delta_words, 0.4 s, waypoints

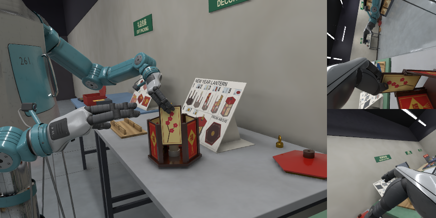R -105 120 546, 76 13 64, 62 -43 -66, 96, tips 15 -12 123, 21 106 124, 4 106 125. L 8 172 875, 56 81 -19, 16 12 98, 1, tips 15 -38 124, 21 -54 126, 4 -55 126. Base. Camera 385, -1 19 98, 100 7 0

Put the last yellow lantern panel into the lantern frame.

L down 55 away 1 tipaway 0 close 1t500498499i500502499m500500499 B500500500
